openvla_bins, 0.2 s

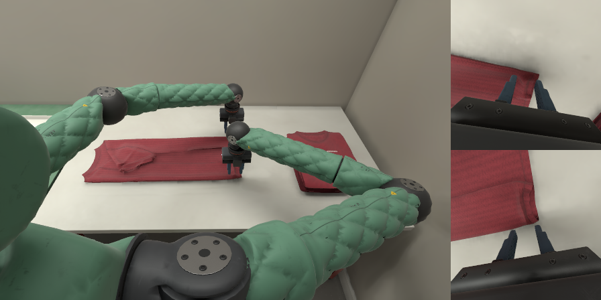R 40 87 980, -3 70 72, 100 -3 6, 38. L 27 -97 1160, -3 70 72, 100 -2 6, 38. Base. Camera 1625, 2 -70 -72

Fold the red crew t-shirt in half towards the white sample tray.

128 129 129 128 128 128 87 128 129 129 128 128 128 88 128 128 128
